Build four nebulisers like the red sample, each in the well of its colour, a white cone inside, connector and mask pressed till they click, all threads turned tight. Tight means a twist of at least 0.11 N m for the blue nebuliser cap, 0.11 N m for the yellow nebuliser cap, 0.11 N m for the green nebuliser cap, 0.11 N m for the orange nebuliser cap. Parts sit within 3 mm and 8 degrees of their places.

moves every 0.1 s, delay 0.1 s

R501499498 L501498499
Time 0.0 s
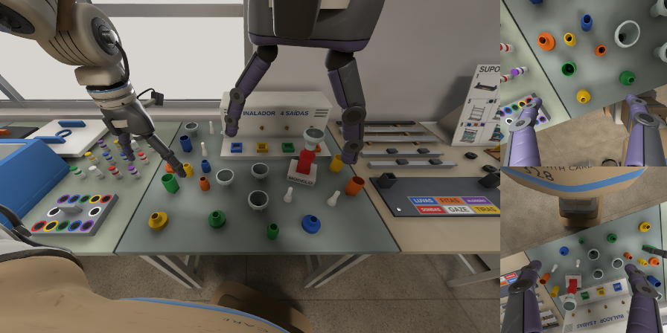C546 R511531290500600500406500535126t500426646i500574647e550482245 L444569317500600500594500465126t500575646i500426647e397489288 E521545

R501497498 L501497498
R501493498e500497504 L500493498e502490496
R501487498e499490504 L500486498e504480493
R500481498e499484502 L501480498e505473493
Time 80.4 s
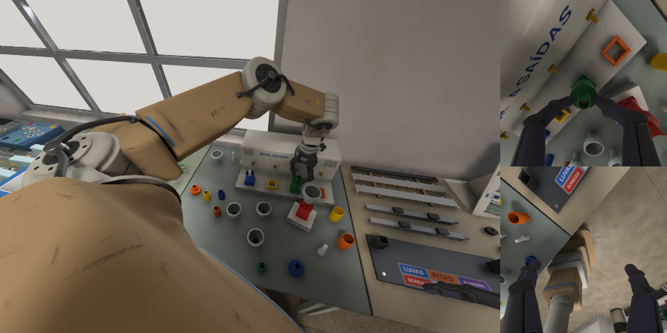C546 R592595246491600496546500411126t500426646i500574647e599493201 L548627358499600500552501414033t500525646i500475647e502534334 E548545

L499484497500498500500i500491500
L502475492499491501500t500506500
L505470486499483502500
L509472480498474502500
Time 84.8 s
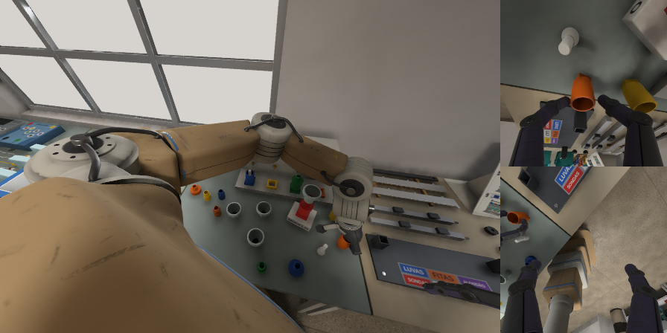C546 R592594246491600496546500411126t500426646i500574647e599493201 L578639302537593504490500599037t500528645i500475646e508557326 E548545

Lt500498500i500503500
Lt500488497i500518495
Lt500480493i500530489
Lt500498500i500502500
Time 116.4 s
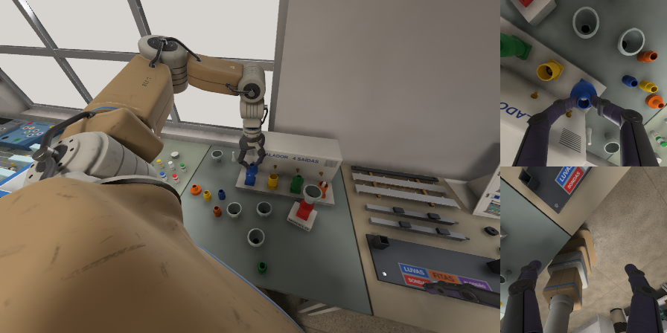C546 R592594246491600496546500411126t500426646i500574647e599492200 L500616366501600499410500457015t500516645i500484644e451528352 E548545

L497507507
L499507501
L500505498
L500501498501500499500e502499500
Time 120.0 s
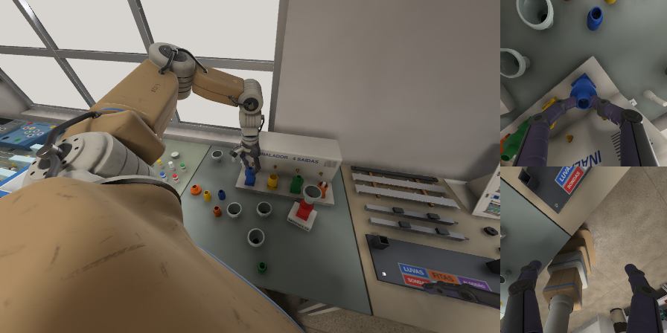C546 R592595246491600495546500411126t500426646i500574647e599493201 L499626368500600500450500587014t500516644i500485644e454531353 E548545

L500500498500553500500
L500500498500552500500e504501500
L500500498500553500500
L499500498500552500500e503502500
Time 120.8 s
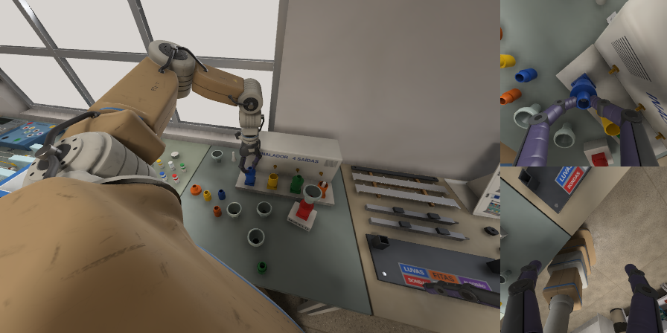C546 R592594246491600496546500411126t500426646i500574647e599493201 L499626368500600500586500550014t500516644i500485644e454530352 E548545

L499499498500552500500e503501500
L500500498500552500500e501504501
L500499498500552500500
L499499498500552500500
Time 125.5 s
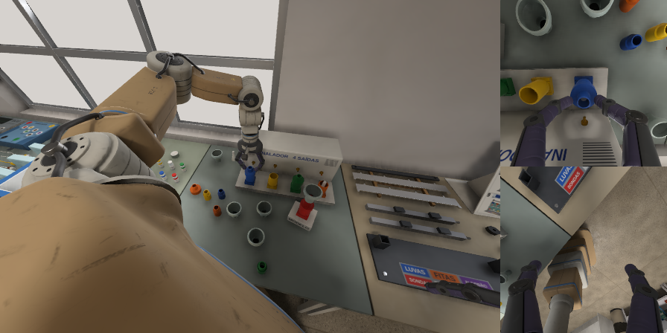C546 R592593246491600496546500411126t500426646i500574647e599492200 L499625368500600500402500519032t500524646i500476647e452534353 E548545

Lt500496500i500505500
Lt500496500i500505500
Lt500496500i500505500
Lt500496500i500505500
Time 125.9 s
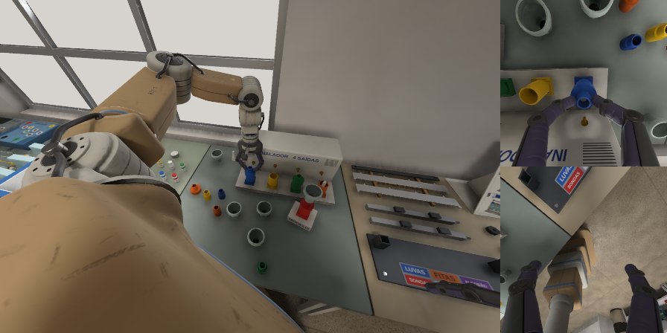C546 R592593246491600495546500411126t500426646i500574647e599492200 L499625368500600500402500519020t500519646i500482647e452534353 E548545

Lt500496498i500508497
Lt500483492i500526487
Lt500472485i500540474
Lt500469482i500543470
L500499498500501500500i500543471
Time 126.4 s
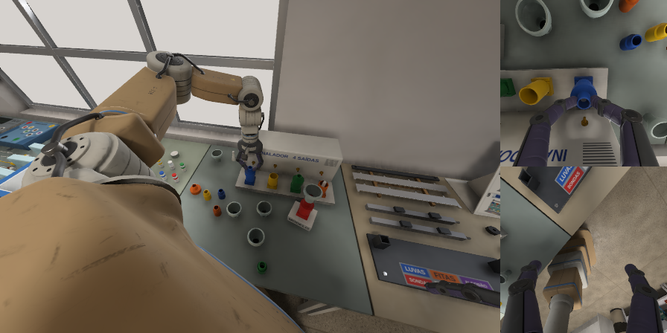C546 R592593246491600495546500411126t500426646i500574647e599492200 L499625368500600500402500519015t500516645i500485645e452534353 E548545

L500501498500508500500t500470483
L500502499500517500500
L500501499501533500500t500471484
L500501499501547500500e505495500
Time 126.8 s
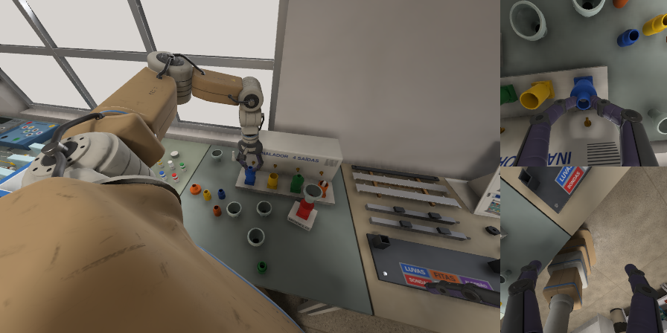C546 R592593246491600496546500411126t500426646i500574647e599492200 L499625368500600500407500537014t500516644i500485645e453534353 E548545

L500501499500553500500
L500501499500554500500
L500501498500554500500
L500500498500555500500e507492499
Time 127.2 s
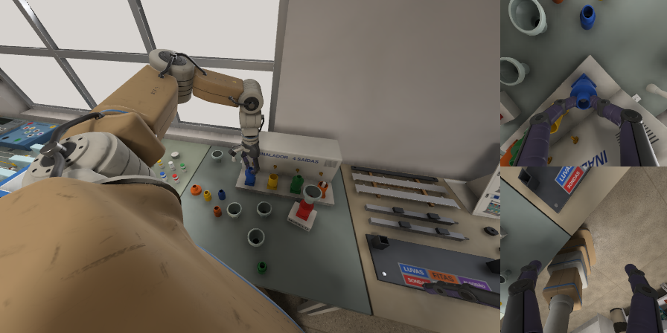C546 R593595246491600495546500411126t500426646i500574647e599493201 L499627368500600500460500592014t500516644i500485645e454533353 E548545

L499500498500554500500
L499501498500554500500e503500500
L500500498500555500500
L500500498500555500500e504502500
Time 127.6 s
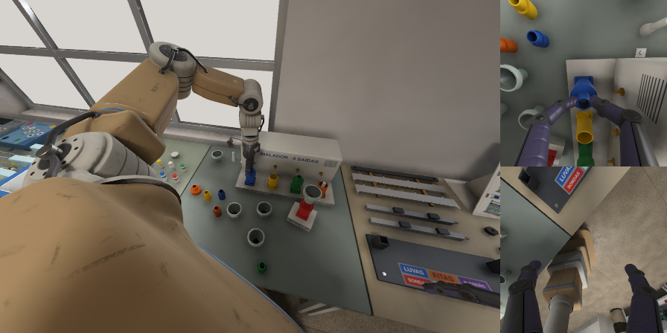C546 R592594246491600495546500411126t500426646i500574647e599493201 L499627368500600500538501592014t500516644i500485645e454531353 E548545

L500500498500555500500
L499500498500555500500
L500500498500556500500e500503501
L500500498500554499500
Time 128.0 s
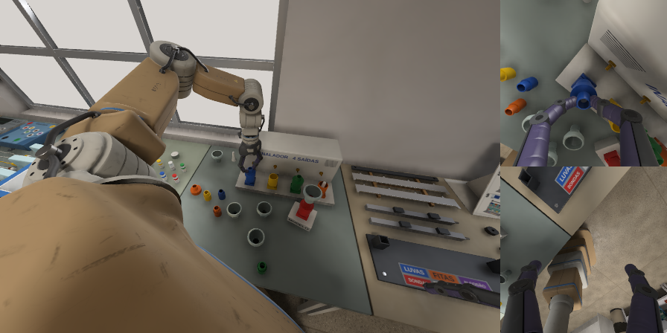C546 R592594246491600496546500411126t500426646i500574647e599492201 L499627368499600500593501536014t500516644i500485645e455531353 E548545

L500500498500555500500
L500500498500555500500e504501500
L500500497500556500500
L499500498500555500500
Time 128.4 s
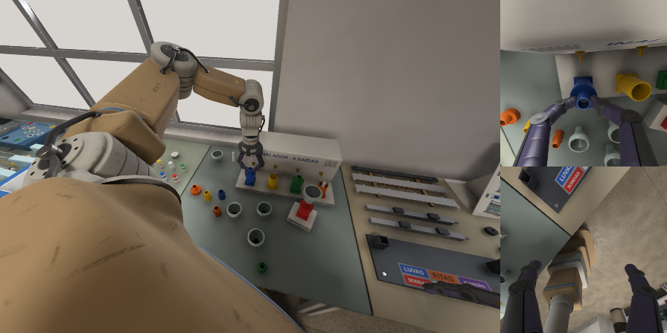C546 R592594246491600495546500411126t500426646i500574647e599493201 L499627368499600500590500457014t500516644i500485645e455531353 E548545

L499499498500554500500
L500499498500550500500t500477489i500535481
L499499498500532500500t500492497i500513495
Lt500501500i500499500
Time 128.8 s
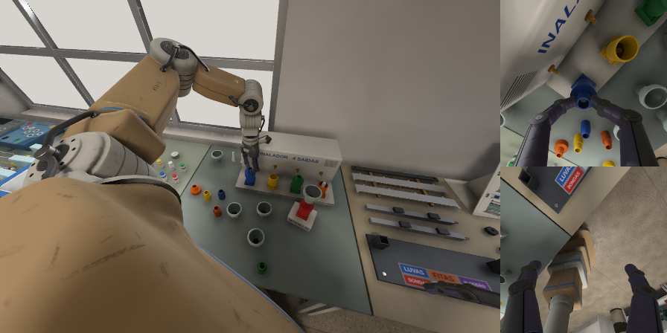C546 R592594246491600495546500411126t500426646i500574647e599492201 L499627368499600500537501407015t500516644i500484646e455529352 E548545

L499500498t500503500i500497500
Lt500505500i500496500
Lt500507500i500493500
Lt500506501
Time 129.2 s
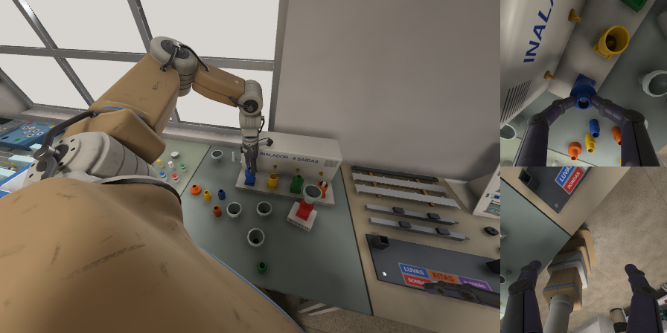C546 R592594246491600495546500411126t500426646i500574647e599492200 L499627368499600500532500405023t500520645i500481646e455529352 E548545

Lt500503501
hold
Li500500501
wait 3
L500497498500493500500
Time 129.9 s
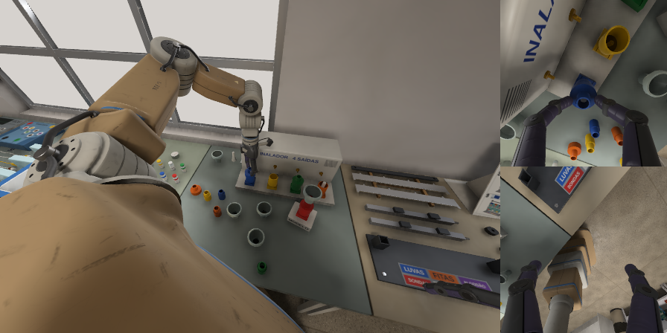C546 R592594246491600495546500411126t500426646i500574647e599492200 L499627368500600500533500405032t500525646i500476647e455529352 E548545

L500496498500482500500
L500496499500467500500
L500497499500454500500
L500498498500449500500
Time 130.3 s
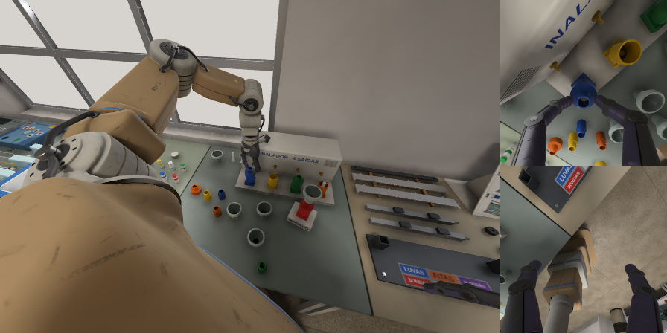C546 R592594246491600495546500411126t500426646i500574647e599492200 L499626368500600500572500430032t500525646i500476647e454530352 E548545

L500499498500447500500
L500498498501446500500e500505501
L500498498501446500500
L500499498500447500500
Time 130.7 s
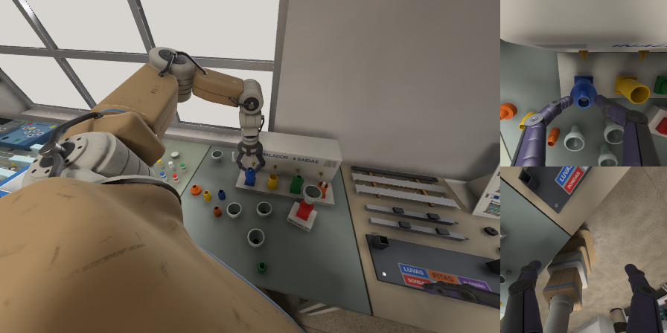C546 R592595246491600495546500411126t500426646i500574647e600493201 L499627368500600500600500503032t500525646i500476647e453534353 E548545

L500499499500446500500
L500498499500446500500
L500498498500446500500e503503499
L500498498500446500500
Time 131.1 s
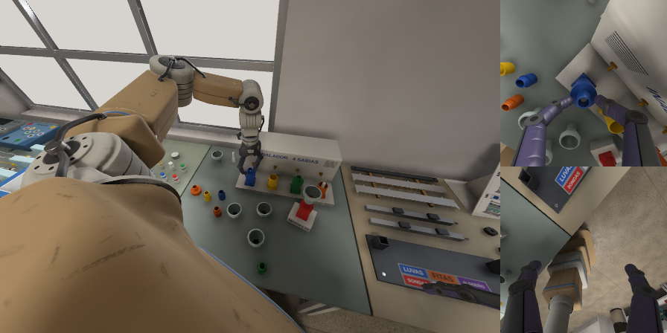C546 R592595246491600495546500411126t500426646i500574647e599493201 L499627368500600500568500574032t500525646i500476647e453536353 E548545

L500498498500446500500e504498499
L499498499500447501500
L500498499500446501500
L500498498500446500500e502501500
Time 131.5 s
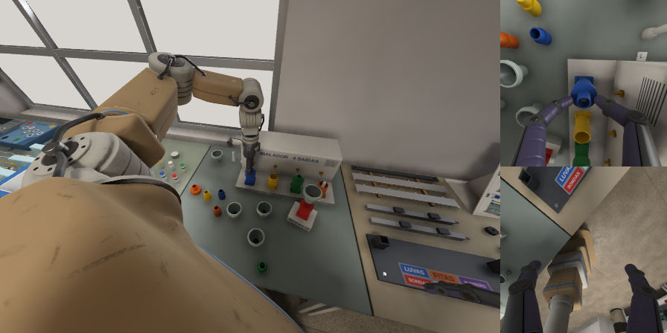C546 R592594246491600496546500411126t500426646i500574647e599492200 L499626368500600500492500600032t500525646i500476647e453536353 E548545

L499499498501447500500
L499498498501446500500e503501499
L500498498500447500500e504496500
L500498499500447500500
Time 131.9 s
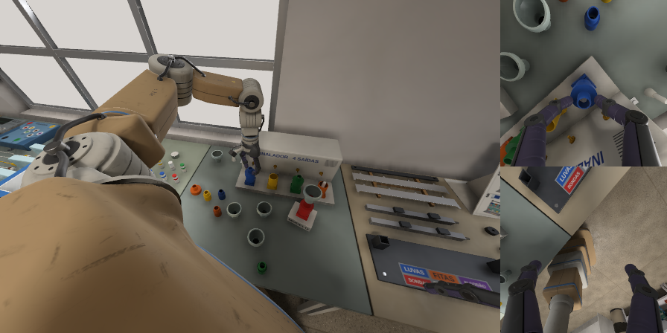C546 R592594246491600495546500411126t500426646i500574647e599493201 L499627368500600500423500564032t500525646i500476647e453535353 E548545

L500499499500450500500
L499499498500468500500
hold
hold
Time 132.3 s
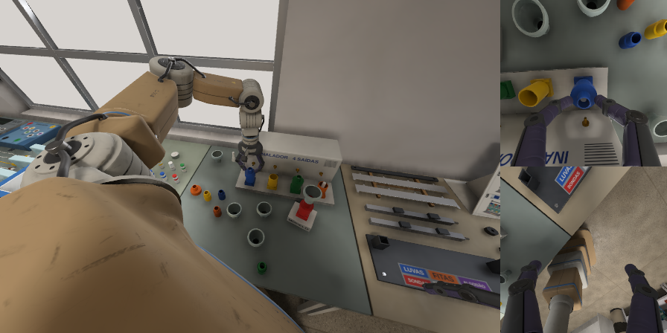C546 R592595246491600495546500411126t500426646i500574647e599493201 L499627368500600500402500521032t500525646i500476647e452537353 E548545

L500498498500500500500t500496500i500506499
hold
Lt500496501i500506500
Lt500496500i500505500
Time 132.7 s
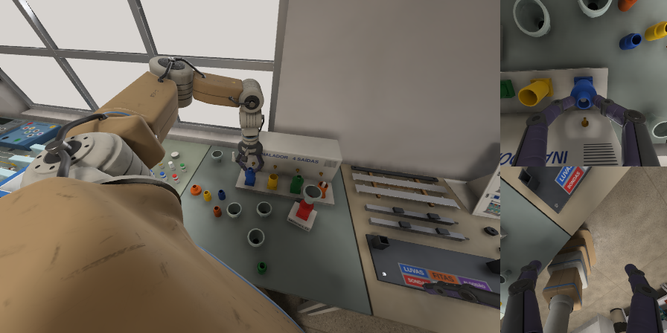C546 R592595246491600495546500411126t500426646i500574647e599493201 L499627368500600500402500521023t500521646i500481646e452537353 E548545

Lt500495500i500504500
Lt500494500i500505500
Lt500494498i500509497
Lt500483492i500527487
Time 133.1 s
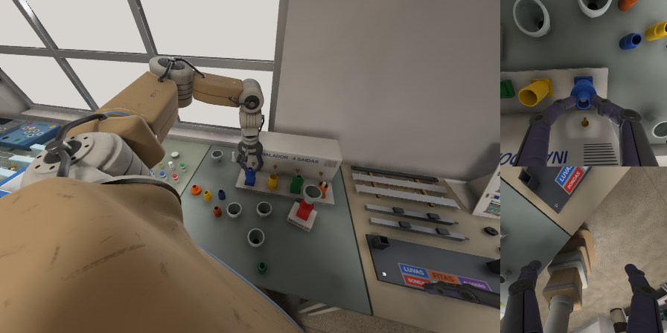C546 R592595246491600495546500411126t500426646i500574647e599493201 L499627368500600500402500521018t500517647i500483647e452537353 E548545

Lt500472484i500542473
Lt500469482i500544469
L500499499500501500500t500469482i500545469
L500500499500508500500
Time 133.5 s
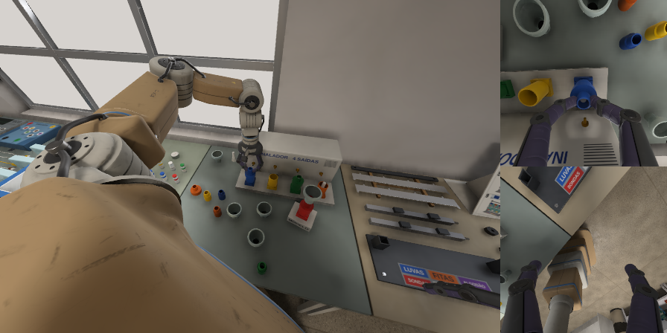C546 R592595246491600495546500411126t500426646i500574647e599493201 L499627368500600500402500521014t500516645i500484646e452537353 E548545

L500502498500517500500
L500501498500531500500
L500501499500544500500e505495500
L500501499500550500500
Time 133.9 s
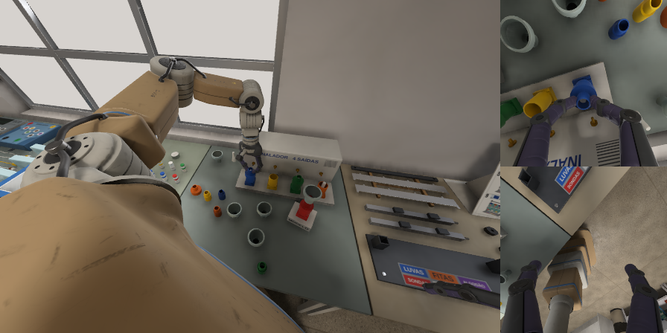C546 R592594246491600495546500411126t500426646i500574647e600493201 L499627368500600500420500560014t500515645i500484646e453536353 E548545

L500500498500552500500
L500500498500551500500
L500501498500552500500
L500501498500551500500e504493500
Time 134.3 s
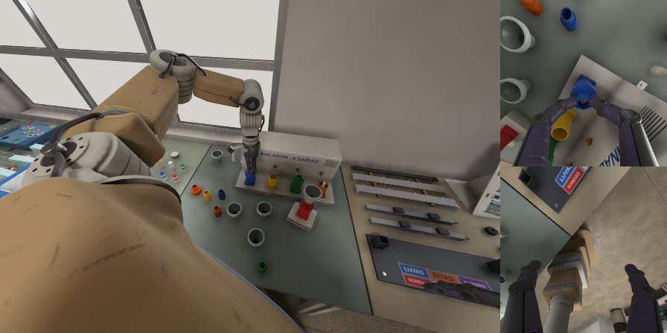C546 R592594246491600495546500411126t500426646i500574647e599493201 L499627368499600500483500599014t500515645i500484646e454533353 E548545

L500500498500552500500
L500500498500551500500
L500500498500551499500
L499500498500551499500
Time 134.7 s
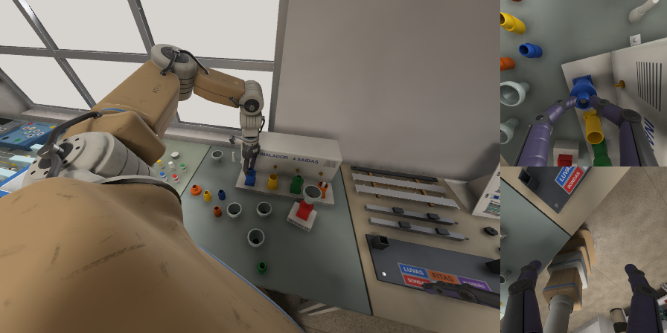C546 R592595246491600495546500411126t500426646i500574647e599493201 L499628368500600500556500583014t500515645i500484646e455531353 E548545

L499500498500552500500e503503500
L500500498500552500500
L500500498500552500500
L500500498500551500500e501504501
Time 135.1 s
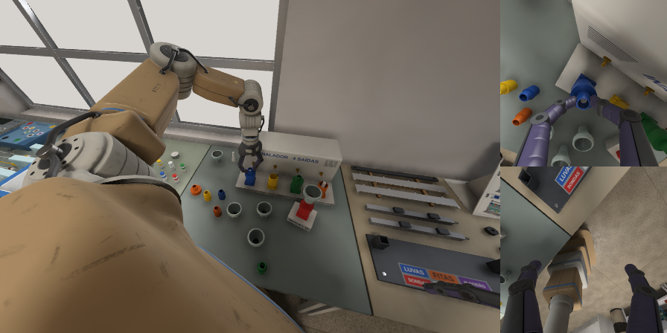C546 R592594246491600495546500411126t500426646i500574647e599493201 L499627368500600500598500521014t500515645i500484646e455530352 E548545

L500500498500551500500
L500500498500551500500
L500500498500549500500e502501500
L499500498500537500500
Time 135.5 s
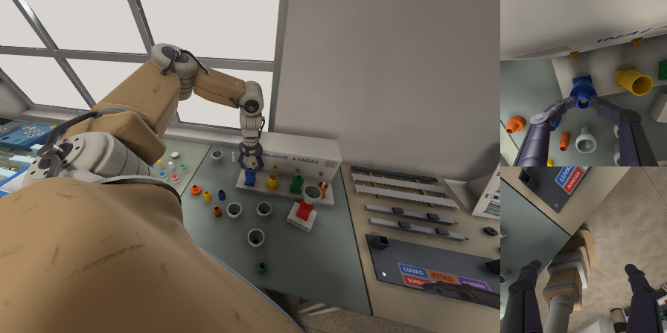C546 R592595246491600495546500411126t500426646i500574647e599493201 L499628368499600500586500449014t500515645i500484646e455531353 E548545

L499499498500524500500
L499499498500513500500
hold
hold
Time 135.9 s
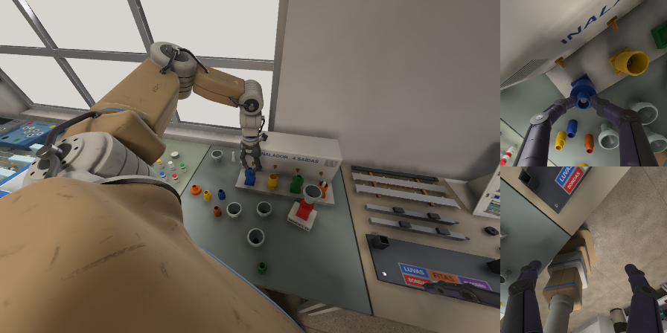C546 R592594246491600496546500411126t500426646i500574647e599492200 L499627368499600500572501431014t500515645i500484646e455531352 E548545

Lt500477488i500536479
Lt500492497i500514495
Lt500501500i500499500
Lt500503500i500497500
Lt500504500i500495500
Lt500506500i500494500
Lt500506500
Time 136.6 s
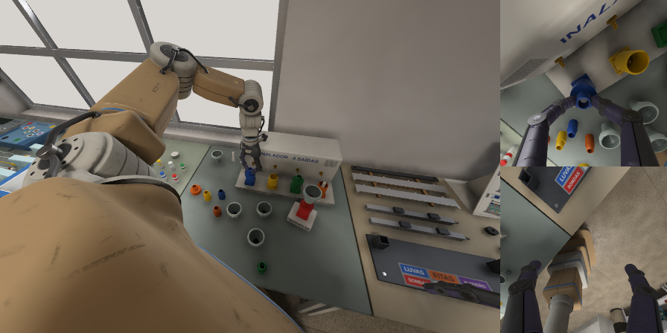C546 R592594246491600495546500411126t500426646i500574647e599492200 L499627368499600500572500430023t500520645i500480646e455531352 E548545

Lt500503500
L500497498i500499500
L500491498
L499484499500499500500
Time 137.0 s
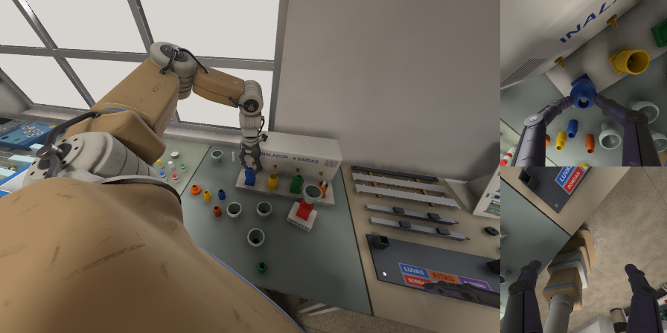C546 R592594246491600495546500411126t500426646i500574647e599492200 L499627368499600500572500430031t500524645i500476646e454530352 E548545

L495476501499494500500
L490471503498487501500
L483475506497477502500
L478482509496469503500t500501500
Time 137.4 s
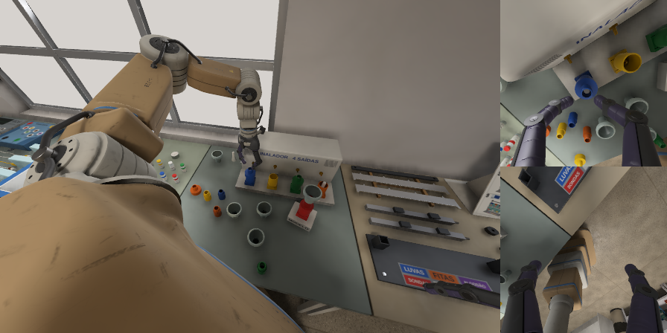C546 R592594246491600495546500411126t500426646i500574647e599492200 L496617369499600498581500441031t500524645i500476646e450526352 E548545

L476487512495465503500t500495499i500509498
L477488513495464502500t500498500i500502500e494497499
L478488515495463502500t500492498i500513496e496496499
L481488516495463501500t500501501i500497501e500499500
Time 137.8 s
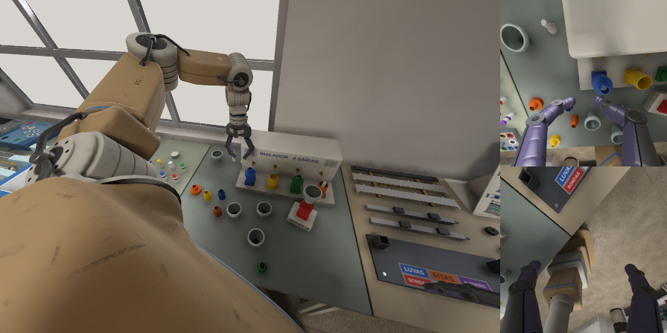C546 R592594246491600495546500411126t500426646i500574647e599493200 L486612375500599490600499490024t500521645i500481646e445525351 E548545

L483489516495463500500e500500500
L485490517495464499500e501500500
L486492518495463498500e503502501
L488495519496463498500e502504501
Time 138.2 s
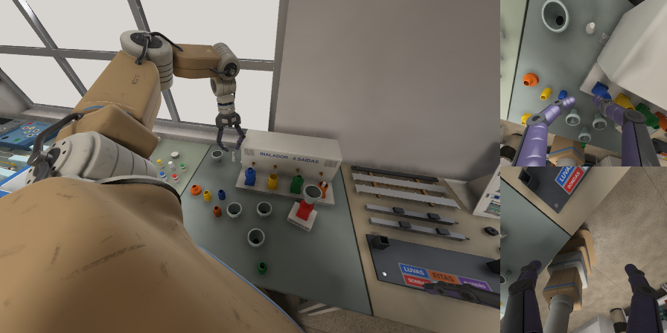C546 R593594246491600495546500411126t500426646i500574647e600493200 L479608383509598483589500545026t500522646i500479646e444526351 E548545

L491502520496463497500
L493510521497463496500
L495519523498463495500
L497524522498464495500
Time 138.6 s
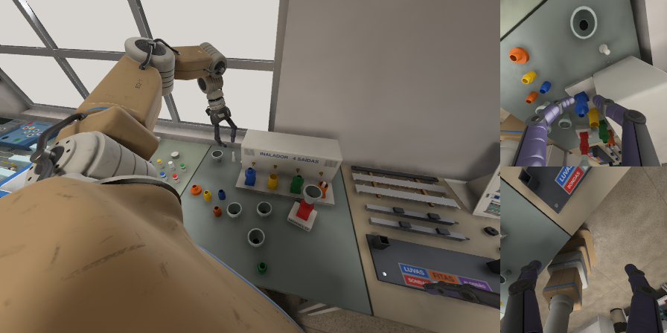C546 R593594246491600496546500411126t500426646i500574647e600493200 L476611393523596486552500586027t500522646i500478646e443532352 E548545

L500527524499463495500
L502529524500463495500
L504527521501468495500
L504524517501475496500
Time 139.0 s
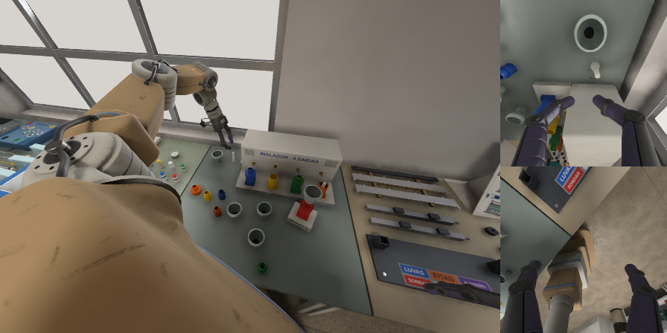C546 R593594246491600496546500411126t500426646i500574647e600493200 L476623404534594499500501600027t500522646i500478646e441542352 E548545

L503519510501484497500
L503514504502493498500
L501509500
L500505498501500500500
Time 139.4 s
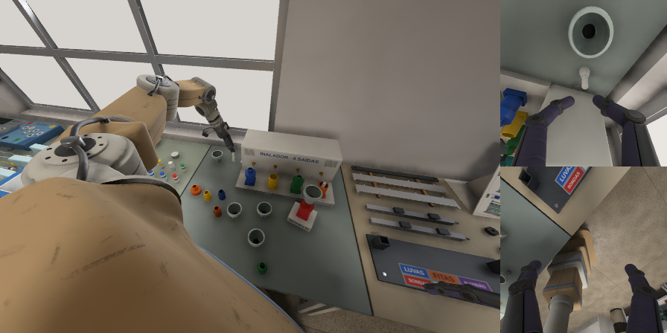C546 R593594246491600496546500411126t500426646i500574647e600493200 L477632409537593507480500598027t500522646i500478646e441547351 E548545

hold
hold
hold
L499501498
L499505499
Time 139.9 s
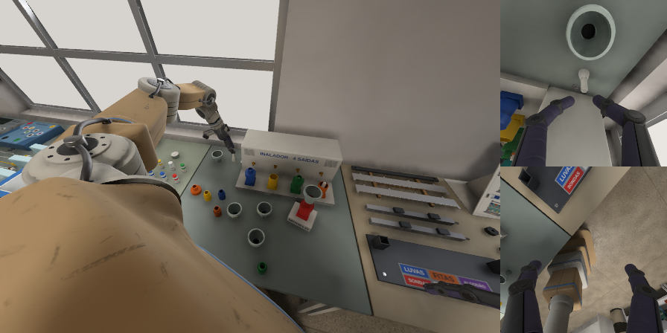C546 R593594246491600495546500411126t500426646i500574647e600493200 L477633409537593507480500598027t500522646i500478646e441547351 E548545

L499508499
L500509498t500496500i500505500
L500508497t500497499i500505499
L500505498t500496500i500504500
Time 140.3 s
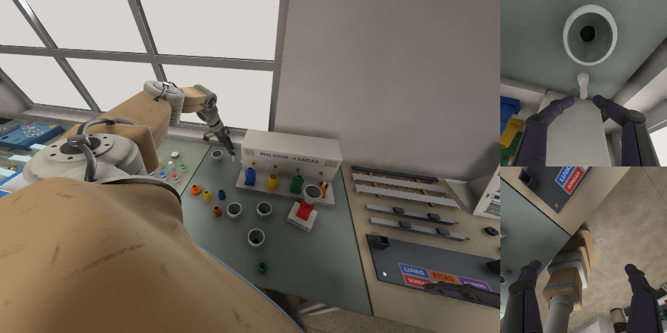C546 R593594246491600495546500411126t500426646i500574647e600493200 L477637409537593507480500598024t500520646i500480647e443550351 E548545

L500502498t500497499i500505498
Lt500499501i500501501
Lt500497499i500505499
Lt500497501i500502501
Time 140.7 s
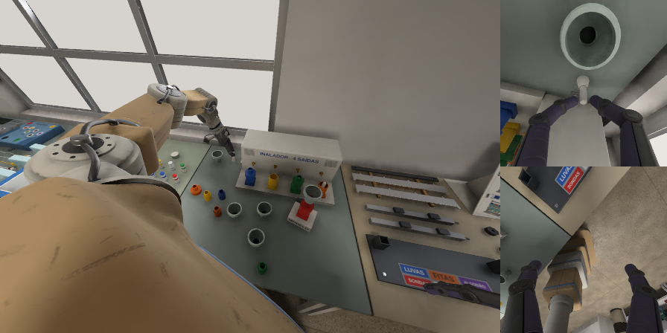C546 R593594246491600495546500411126t500426646i500574647e600493200 L477639409537593507480500598017t500518646i500484646e444551351 E548545

Lt500496500i500504500
Lt500497501i500503501
Lt500495500i500504500
Lt500498499i500502499
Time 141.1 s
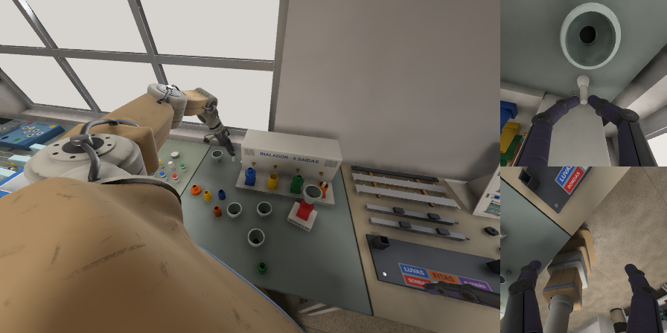C546 R593594246491600495546500411126t500426646i500574647e600493200 L477639409537593507480500598010t500514646i500487647e444551351 E548545

Lt500495497i500508496
Lt500491495i500514493
Lt500490496i500515493
L500496497
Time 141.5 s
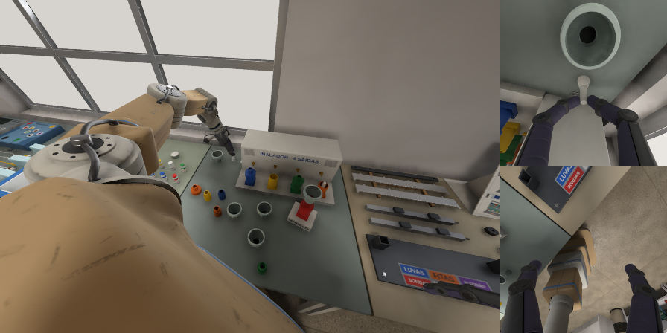C546 R593594246491600495546500411126t500426646i500574647e600493200 L477639409537593507480500598007t500512645i500488646e444551351 E548545

L500490497
L500481498
L499467497
L500454495500499500500
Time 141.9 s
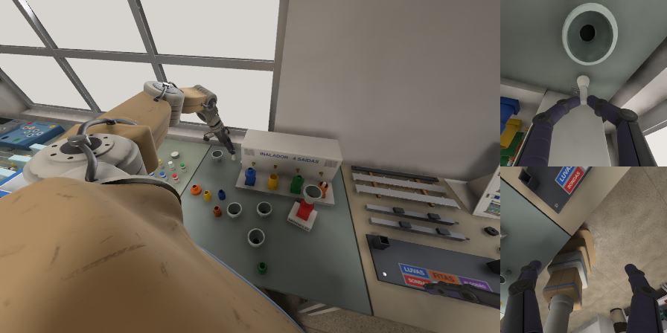C546 R593594246491600495546500411126t500426646i500574647e600493200 L477633409537593508480500598007t500512645i500488646e440546351 E548545

L501448491
L502446487500499500500
L503446483500499500500
L505450479499498500500
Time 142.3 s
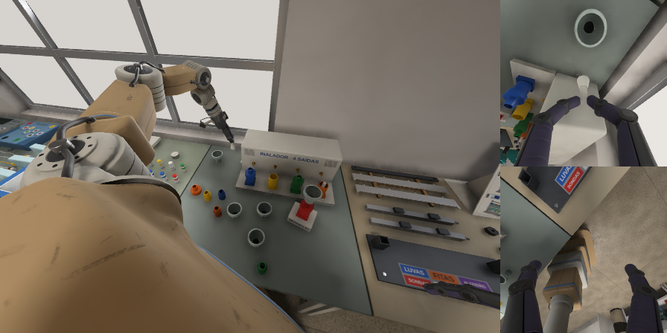C546 R593594246491600495546500411126t500426646i500574647e600493200 L477611406537593509478499598007t500512645i500488646e431536349 E548545

L509459471499498500500
L513470464499497500500
L519484457499495500500
L524497453499495500500
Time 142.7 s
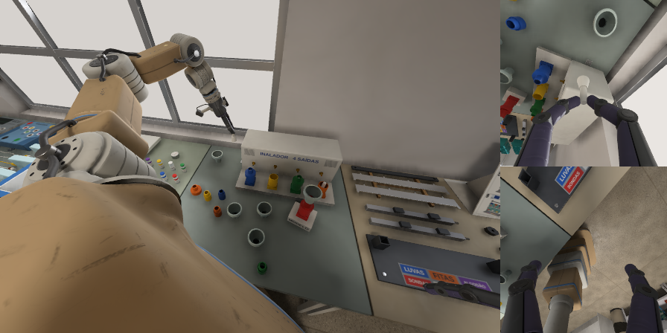C546 R593594246491600495546500411126t500426646i500574647e600493200 L482596394536593511474499596007t500512645i500488646e422534345 E548545

L530506454499495500500
L534512457499494500500
L538515463499494499500
L542516466499494499500e527498511
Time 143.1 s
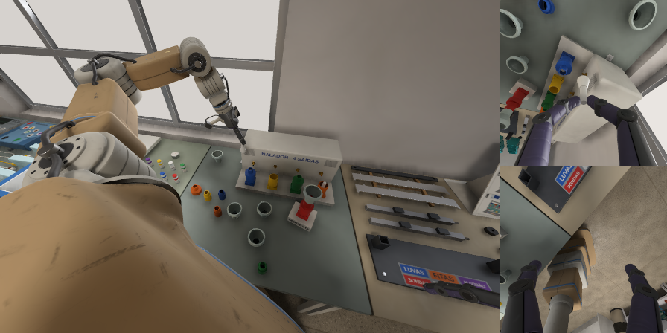C546 R593594246491600495546500411126t500426646i500574647e600493201 L495600376534593514465499594007t500512645i500488646e424536347 E548545

L545516471499495499500
L546515476500495500500
L543515481500496500500
L536515486500496499500
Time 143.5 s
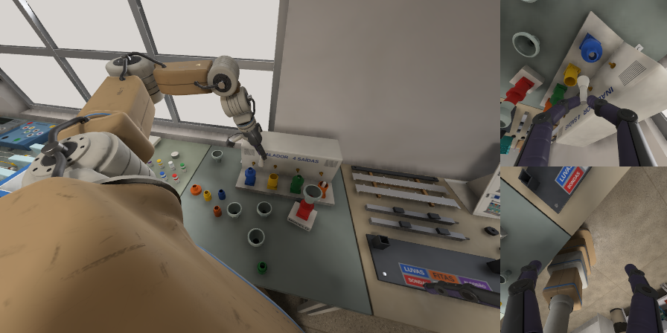C546 R593594246492600495546500411126t500426646i500574647e599493201 L515607365533593516458499591007t500512645i500488646e442535352 E548545

L522514492
L510512496
L503508498
L500505498500500500500
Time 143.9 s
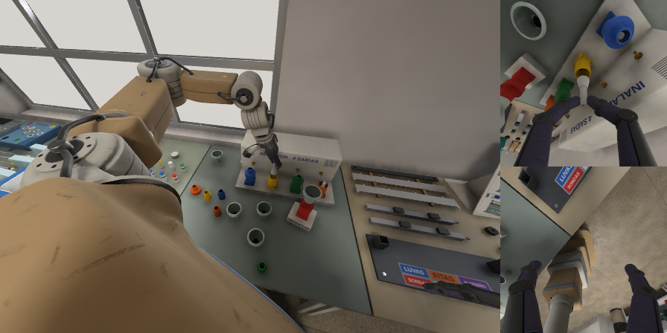C546 R592594246492600495546500411126t500426646i500574647e599492200 L523614363533593517455500589007t500512645i500488646e448538353 E548545

hold
hold
hold
L499502499
